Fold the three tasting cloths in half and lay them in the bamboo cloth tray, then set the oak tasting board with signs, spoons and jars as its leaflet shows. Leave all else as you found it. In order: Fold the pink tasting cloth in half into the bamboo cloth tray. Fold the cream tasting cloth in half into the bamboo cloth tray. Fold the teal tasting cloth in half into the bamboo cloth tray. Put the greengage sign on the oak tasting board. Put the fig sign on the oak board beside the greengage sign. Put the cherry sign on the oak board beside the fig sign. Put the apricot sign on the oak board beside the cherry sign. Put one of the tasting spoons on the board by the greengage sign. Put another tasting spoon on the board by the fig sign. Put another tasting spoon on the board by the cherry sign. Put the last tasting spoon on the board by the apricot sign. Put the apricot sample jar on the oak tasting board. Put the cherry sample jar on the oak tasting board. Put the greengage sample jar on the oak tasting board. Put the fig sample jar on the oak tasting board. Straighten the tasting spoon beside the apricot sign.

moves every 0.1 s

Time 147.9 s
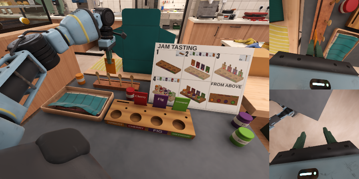C538 R596565213500600500590500543060e610525139 L466563397500600501480501402005e422530336 E540538

L500468493
L500478486
L505488474
L510496463
L512500459e478504494
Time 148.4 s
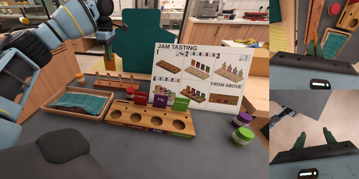C538 R596565213500600500590500543060e610525139 L468555384500600501480501402005e418528334 E540538

L513502458e483501495
L518505456
L522509454
L525509454
L524511456
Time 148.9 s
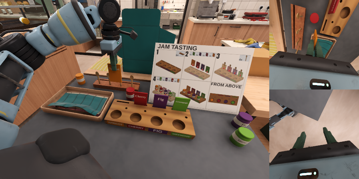C538 R596565213500600500590500543060e610525139 L479558360500600501480501402005e412530333 E540538

L519517465
L513523476
L511526482e499503500
L509524484e499502500
L506519489e501505501
